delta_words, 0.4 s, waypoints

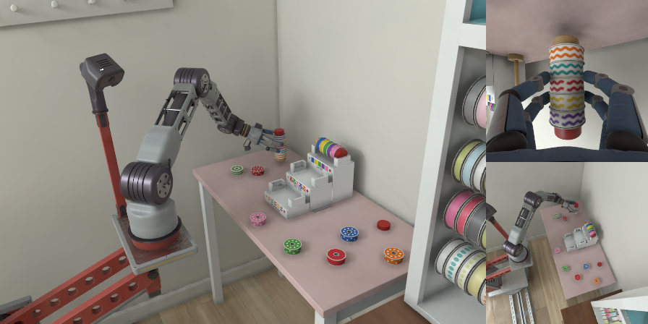R 116 759 1727, 90 44 -6, 7 0 100, 47, tips 19 -32 146, 18 31 146, -18 32 146, -18 -31 146. Base. Camera 856, -3 44 90, 100 6 0

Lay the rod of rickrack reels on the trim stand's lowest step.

R left 6 up 41 near 57 tipaway 4 cw 4 tipleft 15 close 15t500517495i500476493m500475493r500525493 B500500500
